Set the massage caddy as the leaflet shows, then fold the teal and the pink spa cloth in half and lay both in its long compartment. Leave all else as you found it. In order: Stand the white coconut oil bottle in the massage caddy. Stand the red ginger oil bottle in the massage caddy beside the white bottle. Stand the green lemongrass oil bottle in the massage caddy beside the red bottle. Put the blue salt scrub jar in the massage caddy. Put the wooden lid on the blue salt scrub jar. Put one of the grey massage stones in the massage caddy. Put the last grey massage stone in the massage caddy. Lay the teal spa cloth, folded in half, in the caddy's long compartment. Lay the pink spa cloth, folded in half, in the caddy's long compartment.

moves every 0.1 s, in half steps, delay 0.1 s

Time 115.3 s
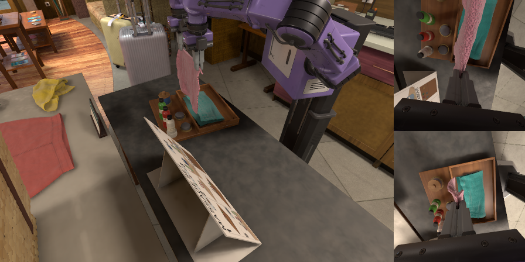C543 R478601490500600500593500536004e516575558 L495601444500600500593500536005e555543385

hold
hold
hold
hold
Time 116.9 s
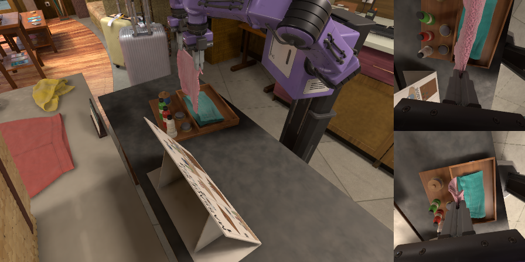C543 R477601490500600500593500536004e516575558 L495601444500600500593500536005e555543385

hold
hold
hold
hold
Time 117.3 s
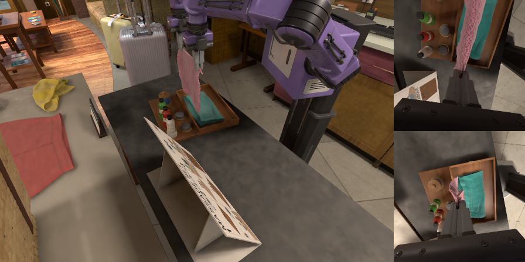C543 R477601490500600500593500536004e516575558 L495601444500600500593500536005e555543385

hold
R507514501 L507514501
R512530503 L514530502
R520550504 L522550505
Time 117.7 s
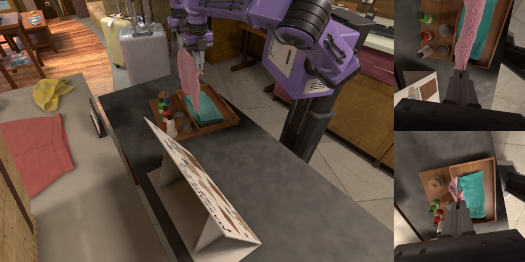C543 R478602490500600500593500536004e516575558 L496602444500600500593500536005e555543385

R525562506 L528562507
R533570509e507544528 L533568509500498500500
R539572512e509552533 L539570512
R548572517 L548572517
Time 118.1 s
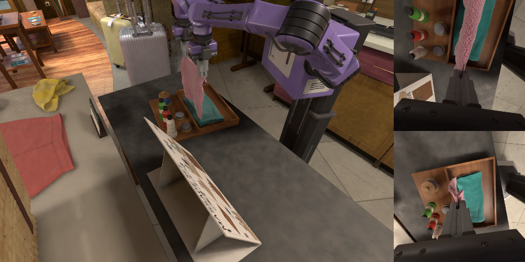C543 R482611491500600500593500536004e517580562 L500611445500600500593500537005e554546382

R557572522 L557572522
R560574525 L562574524
R563574525 L565574525
R563574525 L565574525
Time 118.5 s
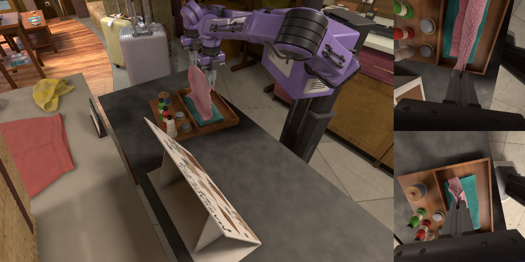C543 R489622494500600500593500536004e520588569 L507622448500600500593500537005e553549380

R566574526e530544541 L565574525
R566576526 L566576526
R563574525 L565574525
R556566524 L558566524
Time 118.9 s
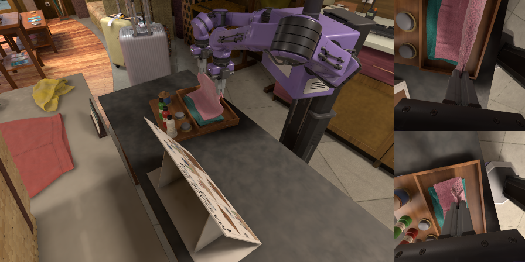C543 R500635498500600500593500536004e525595576 L519635452500600500593500537005e551552380

R547554520 L546554518
R530534512 L530534512
R516518506 L516518506
hold
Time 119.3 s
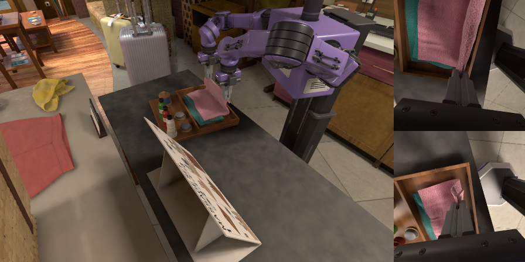C543 R508643501500600500593500536004e529599581 L526643455500600500593500537005e548555381

hold
hold
hold
R486504498 L488504497
R471512494 L472512493
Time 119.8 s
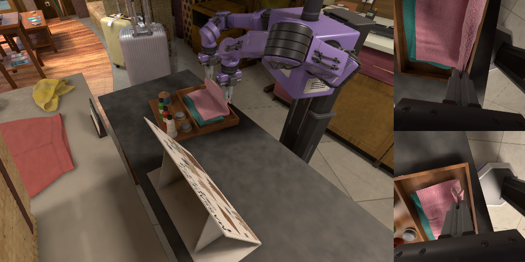C543 R508644501500600500593500536004e530599581 L526644455500600500593500537005e548555381

R456528487 L456528487
R448542483e485532474 L448544483
R447552481 L448554478
R451556481 L450556479
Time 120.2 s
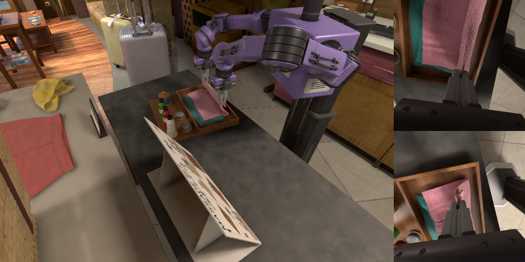C543 R503647499501600500593499536004e528601579 L521647454501600500593499537005e547557382

R457556483 L456554481
R459554484 L459554484
R465550486 L464550484
R470544488e496530478 L470544488
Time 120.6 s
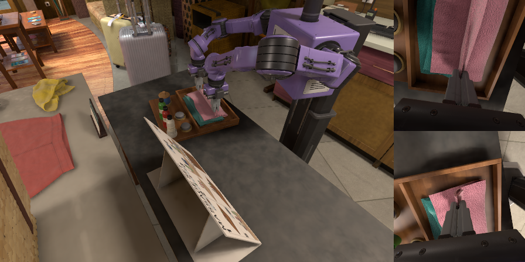C543 R494657496501600500593499536004e526606574 L513657451501600500593499537005e544563383

R480530492e498520486 L480530490
Re500514491
hold
hold
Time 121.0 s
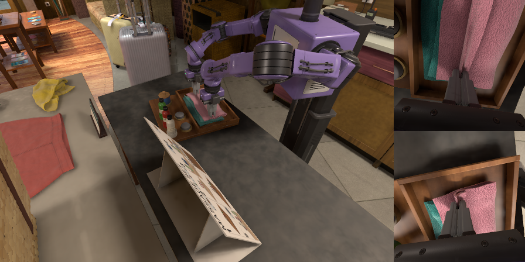C543 R491661495501600500593499536004e525610572 L509661449501600500593499537005e542566383

hold
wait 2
R497500499501500502516 L500500500500502500515
R496500500501498502500 L497500499
R492502497500498500516 L492500497500500500511
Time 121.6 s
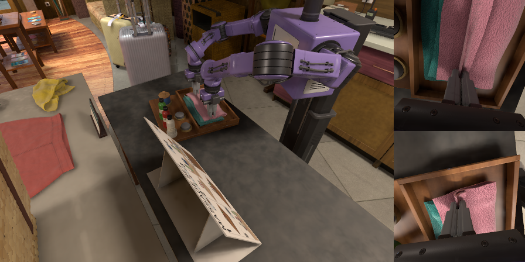C543 R491661495500600500593500536004e525610571 L509661449500600500593499537007e542566383

R483500492 L481498493
R472498487 L471498490
R458494482 L459494484
R450490479 L450490479
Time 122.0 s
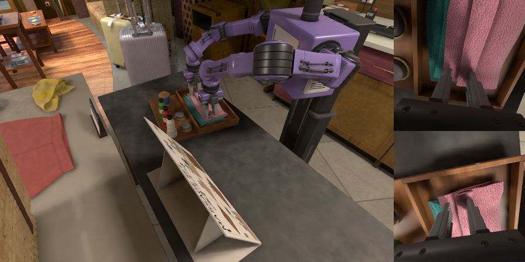C543 R489661494500600500593500537030e524610570 L507661448500600500593499537030e542567383

R446480479e478494464 L447482477
R449470480499500503503e478492464 L448470478
R461454483e483486473 L462454485
R475436490e483470484 L476436491
